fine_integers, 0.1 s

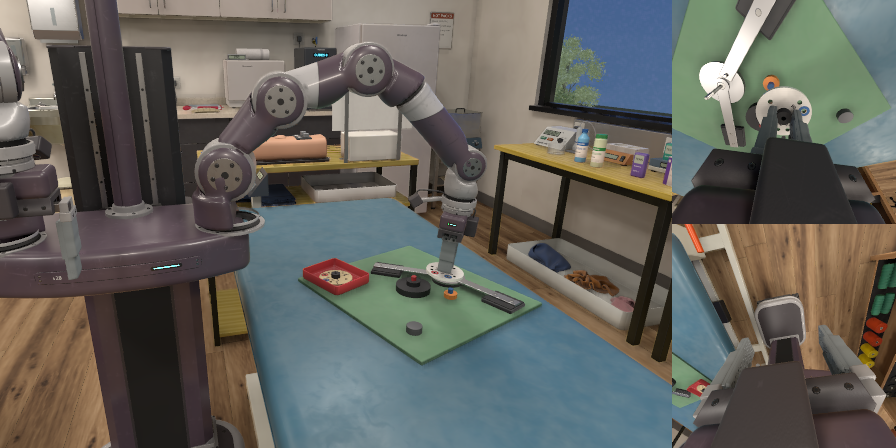R 341 -75 277, 0 0 -100, 0 -100 0, 94. L 120 633 103, -7 -7 -100, 77 -63 -1, 21. Base. Camera 943 119 518, -90 29 -33, 30 95 1
34116,-7465,27658,31405,0,-22,9400,11990,63274,10339,28051,13313,-1373,2082,0,0,0

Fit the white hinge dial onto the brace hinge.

34105,-7471,27659,31409,0,-12,9400,9501,65072,10532,30012,7961,-966,1293,6,-2,-4
